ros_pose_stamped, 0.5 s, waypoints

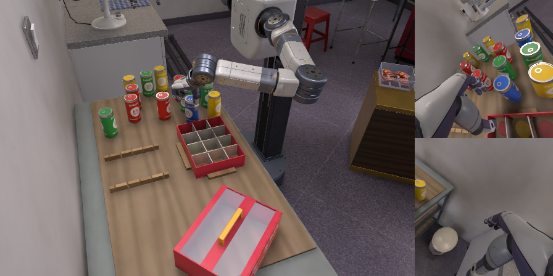R 480 -288 1133, 0 0 -100, 100 0 0, 96, tips 15 -12 123, 21 106 124, 4 106 125, -13 107 122, -28 104 102. L 473 317 972, 2 -5 -100, -38 92 -5, 62, tips 15 -8 124, 24 -85 126, 7 -85 125, -10 -40 66, -22 -39 60. Camera 736 1254 1649, -26 -71 -66, -94 34 0
right_pose: {position: {x: 0.4797, y: -0.2879, z: 1.1332}, orientation: {x: 0.707, y: 0.707, z: 0.000, w: 0.000}}
right_gripper: {position: 0.0960}
right_thumb: {thumb_x: 0.0149, thumb_y: -0.0120, thumb_z: 0.1231}
right_index: {index_x: 0.0211, index_y: 0.1056, index_z: 0.1242}
right_middle: {middle_x: 0.0039, middle_y: 0.1063, middle_z: 0.1253}
right_ring: {ring_x: -0.0125, ring_y: 0.1067, ring_z: 0.1216}
right_little: {little_x: -0.0281, little_y: 0.1044, little_z: 0.1022}
left_pose: {position: {x: 0.4730, y: 0.3174, z: 0.9721}, orientation: {x: -0.194, y: 0.981, z: -0.024, w: 0.003}}
left_gripper: {position: 0.0623}
left_thumb: {thumb_x: 0.0146, thumb_y: -0.0081, thumb_z: 0.1244}
left_index: {index_x: 0.0235, index_y: -0.0854, index_z: 0.1258}
left_middle: {middle_x: 0.0066, middle_y: -0.0854, middle_z: 0.1252}
left_ring: {ring_x: -0.0100, ring_y: -0.0400, ring_z: 0.0659}
left_little: {little_x: -0.0216, little_y: -0.0389, little_z: 0.0597}

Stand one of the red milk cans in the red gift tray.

right_pose: {position: {x: 0.4798, y: -0.2879, z: 1.1332}, orientation: {x: 0.707, y: 0.707, z: 0.000, w: 0.000}}
left_pose: {position: {x: 0.5399, y: 0.1965, z: 0.9681}, orientation: {x: -0.381, y: 0.925, z: -0.002, w: -0.003}}
left_gripper: {position: 0.0622}
left_thumb: {thumb_x: 0.0147, thumb_y: -0.0082, thumb_z: 0.1244}
left_index: {index_x: 0.0235, index_y: -0.0856, index_z: 0.1258}
left_middle: {middle_x: 0.0066, middle_y: -0.0856, middle_z: 0.1252}
left_ring: {ring_x: -0.0100, ring_y: -0.0401, ring_z: 0.0660}
left_little: {little_x: -0.0214, little_y: -0.0388, little_z: 0.0597}
